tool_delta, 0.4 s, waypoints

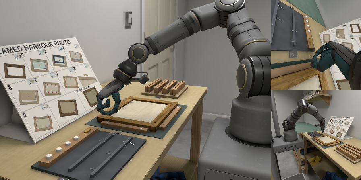R -88 306 792, -1 100 2, -94 0 -35, 0, tips 15 32 91, 16 43 91, 6 37 54. Base. Camera 352, 0 27 96, 100 0 0

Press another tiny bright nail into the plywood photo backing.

R510419503499500440500t501504498i500497498m500500500
